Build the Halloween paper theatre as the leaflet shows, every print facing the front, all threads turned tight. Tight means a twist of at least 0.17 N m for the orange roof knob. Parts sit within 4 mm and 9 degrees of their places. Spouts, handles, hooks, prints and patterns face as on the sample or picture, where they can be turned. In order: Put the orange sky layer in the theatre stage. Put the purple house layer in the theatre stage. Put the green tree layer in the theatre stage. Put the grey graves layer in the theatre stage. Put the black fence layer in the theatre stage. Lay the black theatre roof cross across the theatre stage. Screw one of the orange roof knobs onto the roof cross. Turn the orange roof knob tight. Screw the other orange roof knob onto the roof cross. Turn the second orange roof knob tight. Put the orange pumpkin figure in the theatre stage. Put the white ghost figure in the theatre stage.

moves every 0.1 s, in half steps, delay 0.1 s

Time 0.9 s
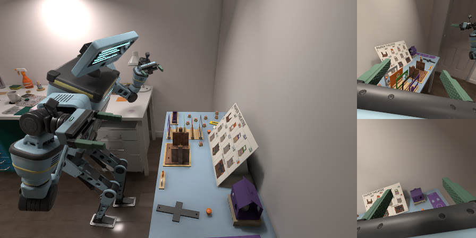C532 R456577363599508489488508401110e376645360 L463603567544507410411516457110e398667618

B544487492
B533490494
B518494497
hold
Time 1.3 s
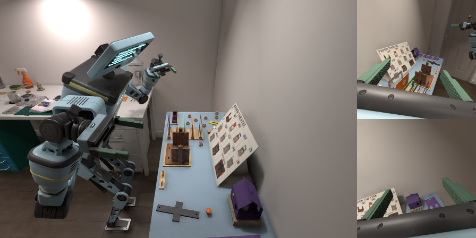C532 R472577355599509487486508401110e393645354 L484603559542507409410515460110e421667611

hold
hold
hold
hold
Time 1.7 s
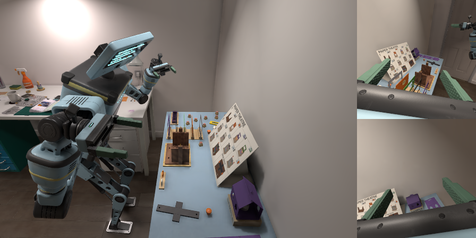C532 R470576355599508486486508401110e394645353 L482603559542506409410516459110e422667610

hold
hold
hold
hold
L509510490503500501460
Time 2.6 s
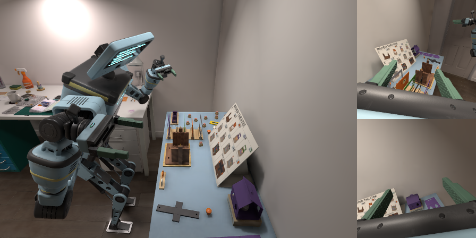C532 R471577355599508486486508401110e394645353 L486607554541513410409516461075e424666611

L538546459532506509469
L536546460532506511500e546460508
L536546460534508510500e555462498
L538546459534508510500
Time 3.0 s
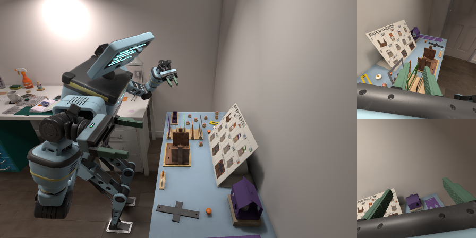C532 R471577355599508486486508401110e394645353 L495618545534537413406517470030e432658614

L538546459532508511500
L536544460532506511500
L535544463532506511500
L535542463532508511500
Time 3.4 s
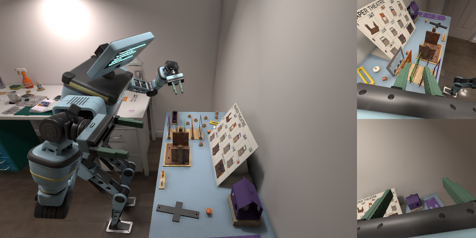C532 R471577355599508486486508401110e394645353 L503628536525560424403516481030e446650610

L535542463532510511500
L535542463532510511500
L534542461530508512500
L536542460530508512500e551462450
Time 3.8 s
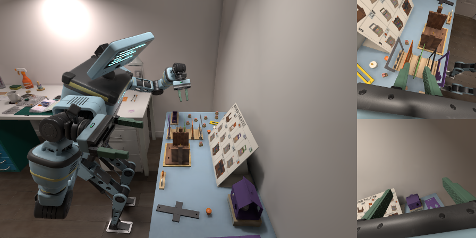C532 R471577355599508486486508401110e394645353 L511638527514579440401511491030e459643601

L536542460530510512500e548448458
L537542462528508511500e543450455
L537544462523506508500e537468447
L527542470515504505500
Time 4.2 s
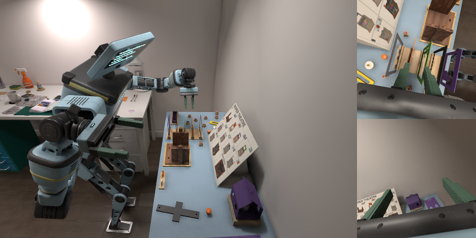C532 R471577355599508486486508401110e394645353 L519647518502591459400502500030e469634590

L513536484
L505520496
hold
hold
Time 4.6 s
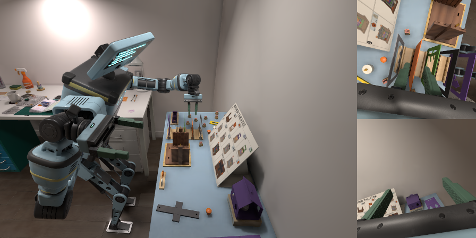C532 R471577355599508486486508401110e394645353 L522655514499594466400500502030e472633584

hold
L500510500499500496486
L498522501500502494500
L497532499500502496500
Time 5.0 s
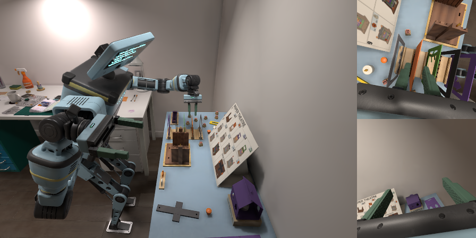C532 R471577355599508486486508401110e394645353 L522656514501594465400502502020e472634584

L499536498500500496500
L502532499
L502526499
L500514500
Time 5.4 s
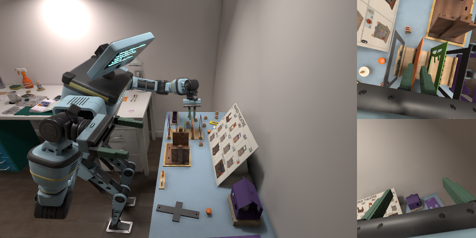C532 R471577355599508487486508401110e394645353 L522663514504594466400505502016e470638586

hold
hold
L500500500500500500484
hold
hold
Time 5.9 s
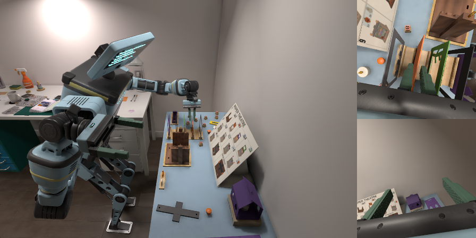C532 R471577355599508486486508401110e394645353 L522665514504594466400505502016e470639586

hold
hold
hold
L500484500
L499464498
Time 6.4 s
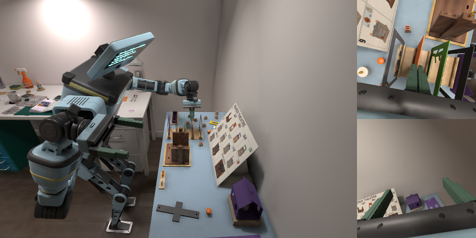C532 R471577355599508486486508401110e394645353 L522665514504594466400505502001e470639586

L498436494
L497414488
L495406476501500502500e524442478
L491408465e525430475
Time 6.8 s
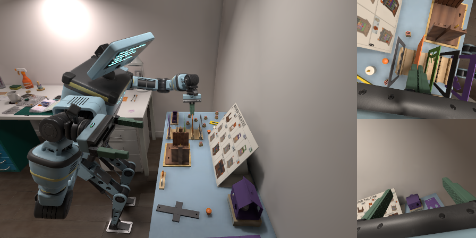C532 R471577355599508486486508401110e394645353 L522651513504594465400505502001e473632584

L488416449499500503500e524428467
L485428435499500503500e522434457
L484442422e520446443
L483456412501500502500
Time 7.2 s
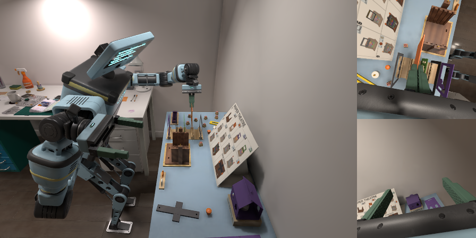C532 R471577355599508486486508401110e394645353 L519633502502594465400503502001e478617577

L482470404
L482482404499500503500
L481492402
L483502408
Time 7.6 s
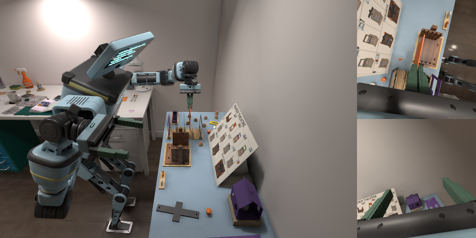C532 R471577355599508486486508401110e394645353 L515626481501594466400501502001e481610560

L486524426500500500500
L490544452
L495548476
L500538494
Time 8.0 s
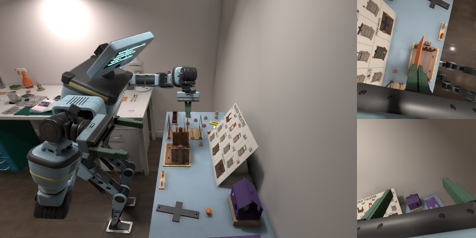C532 R471577355599508486486508401110e394645353 L512631465500594466400501502001e481610548

L500522500
hold
hold
L501510502
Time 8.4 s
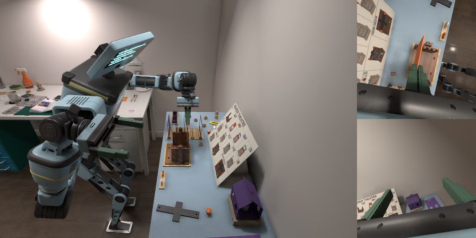C532 R471577355599508486486508401110e394645353 L512636464500594466400501502001e481613548

L501522502
L500534500
L500542500
L500564500
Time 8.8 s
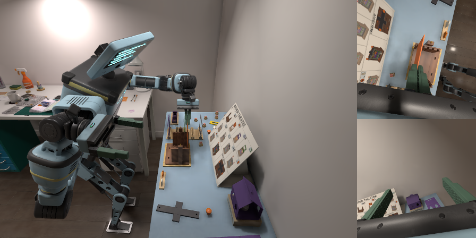C532 R471577355599508486486508401110e394645353 L512640464500594465400501502001e480616549

L502584499
L502582499
L500566500
L498542501
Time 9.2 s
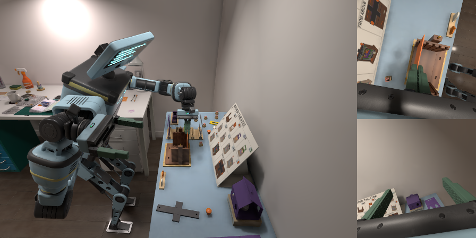C532 R471577355599508487486508401110e394645353 L512656464500594466400501502001e479625551

L500522500
hold
L500502500500500500512
hold
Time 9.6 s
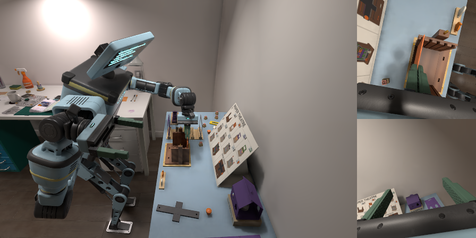C532 R471577355599508486486508401110e394645353 L512662464500594466400501502001e479628551

hold
hold
hold
hold
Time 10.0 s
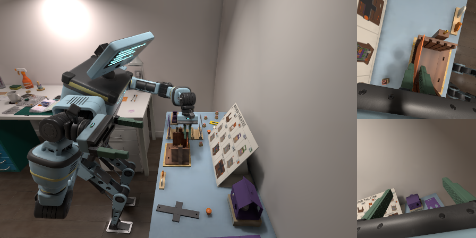C532 R471577355599508486486508401110e394645353 L512662464500594465400501502013e479628551

L500484500
L499466503
L490448517
L480442536
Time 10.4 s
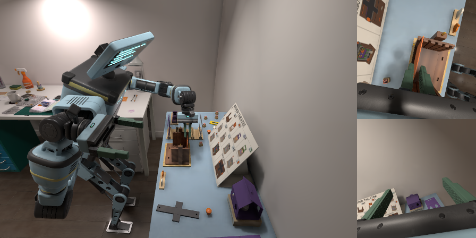C532 R471577355599508486486508401110e394645353 L512659464500594465400501502013e479626551

L468456560503500501500e502496553
L458480579504500500517
L450496586
L449498589503500501500
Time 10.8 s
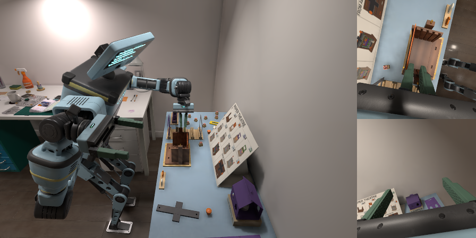C532 R471577355599508487486508401110e394645353 L506650476501594467400501502020e479625563

L449502589505500502500
L449502589
L449504589504500500500
L450504586
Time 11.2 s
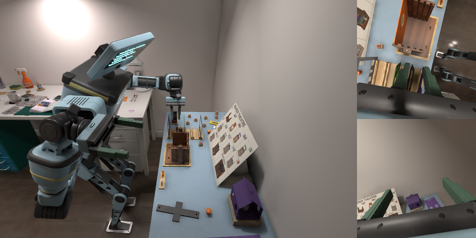C532 R471577355599508487486508401110e394645353 L494649496500595469400501502030e475627582

L455508578503502501500
L463512564503502503500
L479522539
L491528516
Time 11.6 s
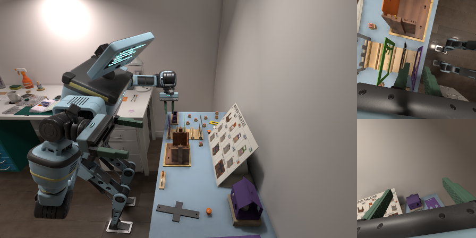C532 R471577355599508487486508401110e394645353 L485651513500595470400501502030e467629598

L497520503
hold
hold
L500512500501500497486
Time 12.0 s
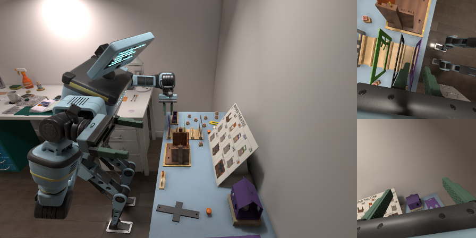C532 R471577355599508487486508401110e394645353 L484655515500596471400500502030e464631600

L500524500500500494500
L500532500
L502536499500498496500
L502532499
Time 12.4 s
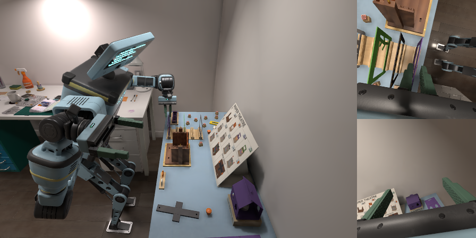C532 R471577355599508487486508401110e394645353 L484659515502596471400503502016e463633601

L500526500
L500514500
hold
hold
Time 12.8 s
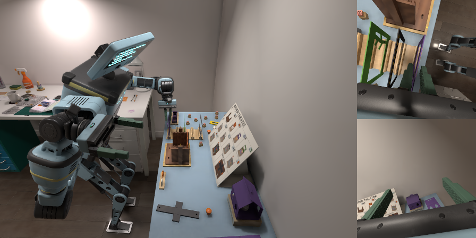C532 R471577355599508486486508401110e394645353 L484665515504596471400504502016e462636602

L500500500500500500484
hold
hold
hold
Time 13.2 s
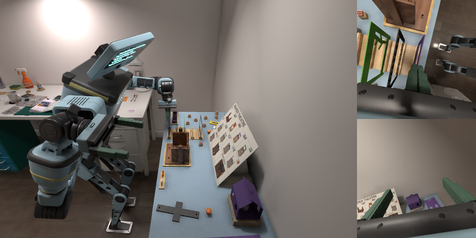C532 R471577355599508486486508401110e394645353 L484665515504596471400504502001e462636602

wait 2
L500482500
L501458497
L502428493
L506408487
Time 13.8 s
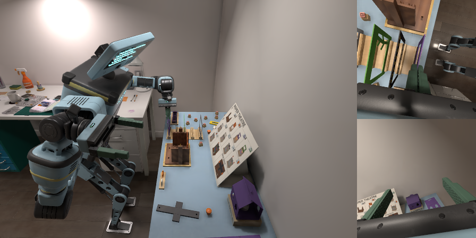C532 R471577355599508486486508401110e394645353 L484660514504596471400505502001e463634601

L510400477
L517402466501502502500e539426457
L523410450e538416449
L530420434499500503500e538430432
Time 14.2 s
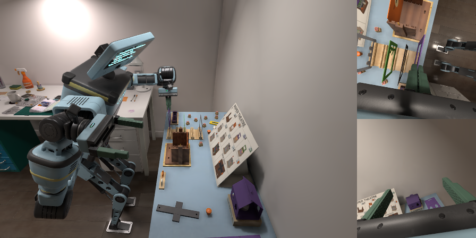C532 R471577355599508486486508401110e394645353 L486639509503596471400504502001e471621593

L536440421e533438425
L541454413499500503500e526434419
L545468407
L546482404
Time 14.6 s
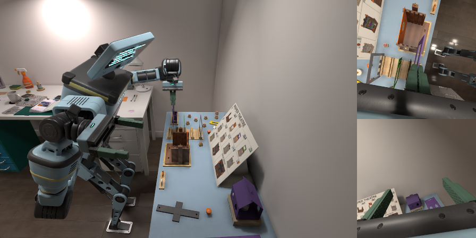C532 R471577355599508486486508401110e394645353 L494625493501596471400502502001e478606577

L548496404500500500500
L547508406
L538536423498500501500
L527560444
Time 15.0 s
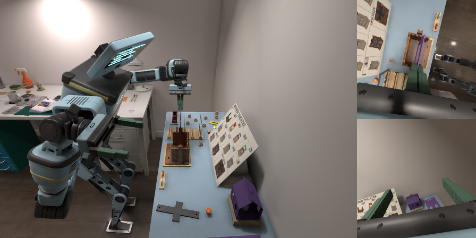C532 R471577355599508486486508401110e394645353 L504623472500596472400501502001e480600555

L515562473
L505548491499498498500
L502528499
hold
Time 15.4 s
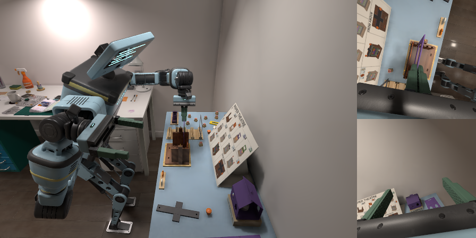C532 R471577355599508486486508401110e394645353 L508635464500596471400501502001e481606549

hold
L498510501
L498522501
L500534500
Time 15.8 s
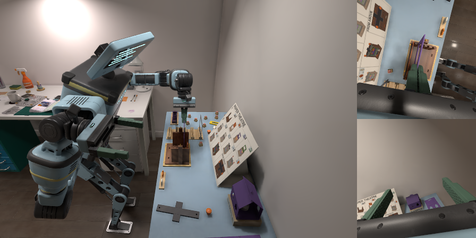C532 R471577355599508486486508401110e394645353 L508637464501596471400501502001e481607549

L501542502
L501566502
L500584500
L500580500
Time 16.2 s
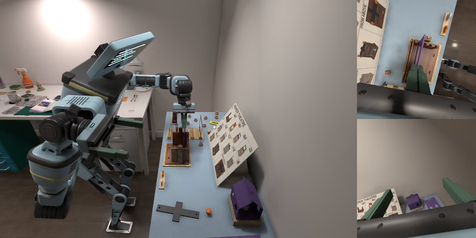C532 R471577355599508487486508401110e394645353 L507647465501596471400501502001e481613551

L500566500
L500542500
L500524500
hold
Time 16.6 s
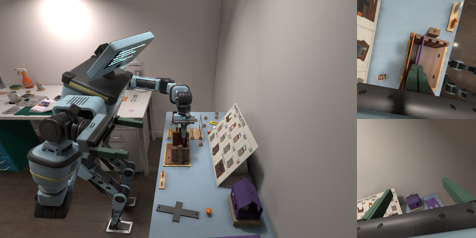C532 R471577355599508486486508401110e394645353 L508661465501596471400501502001e480621552

L500502500500500500512
hold
hold
hold
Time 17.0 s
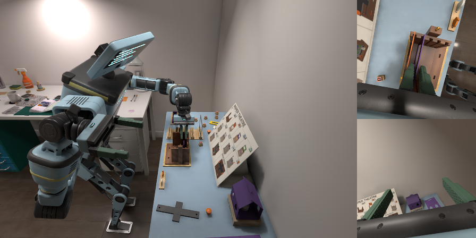C532 R471577355599508486486508401110e394645353 L508663465501596471400501502013e480621552

hold
hold
L500482500
L500462504
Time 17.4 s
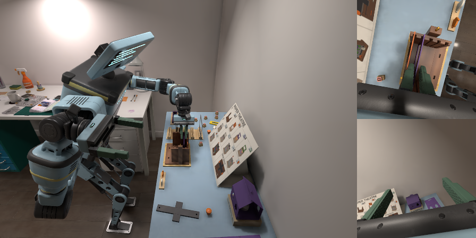C532 R471577355599508486486508401110e394645353 L508663465501596471400501502013e480621552

L500442522
L503434546
L503452574498500501500
L503476595498500501517
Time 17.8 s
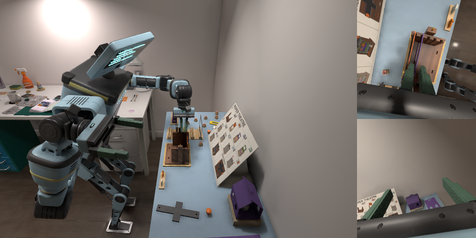C532 R471577355599508487486508401110e394645353 L508651469501596471400502502013e481616556

L502494604498500501500
L502498604
L503500606498502501500
L503502602
